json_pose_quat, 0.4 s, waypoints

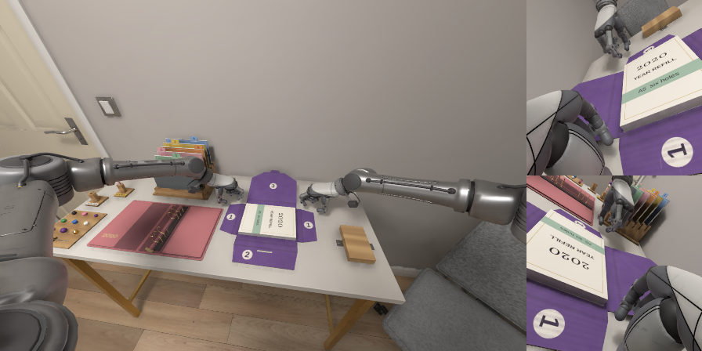R 687 -49 28, 4 15 -99, 23 96 15, 25, tips 15 22 122, 17 80 124, 7 47 81, -11 43 72. L 648 284 29, 7 -14 -99, -44 88 -16, 24, tips 15 -23 122, 17 -79 123, 6 -47 80, -11 -44 72. Base. Camera 142 22 558, 79 19 -58, 24 -97 0
{"right": {"position": [0.687, -0.049, 0.028], "rotation": [0.013, 0.120, 0.990, 0.076], "gripper": 0.025, "thumb": [0.015, 0.022, 0.122], "index": [0.017, 0.080, 0.124], "middle": [0.007, 0.047, 0.081], "ring": [-0.011, 0.043, 0.072]}, "left": {"position": [0.648, 0.284, 0.029], "rotation": [0.018, -0.229, 0.970, -0.076], "gripper": 0.024, "thumb": [0.015, -0.023, 0.122], "index": [0.017, -0.079, 0.123], "middle": [0.006, -0.047, 0.080], "ring": [-0.011, -0.044, 0.072]}, "base": [0.000, 0.000, 0.000]}

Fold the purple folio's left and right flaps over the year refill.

{"right": {"position": [0.686, -0.047, 0.020], "rotation": [0.010, 0.120, 0.990, 0.077], "thumb": [0.016, 0.023, 0.122], "middle": [0.007, 0.047, 0.080], "ring": [-0.011, 0.044, 0.072]}, "left": {"position": [0.649, 0.284, 0.020], "rotation": [0.017, -0.227, 0.971, -0.076], "index": [0.016, -0.079, 0.124], "middle": [0.007, -0.047, 0.080]}}
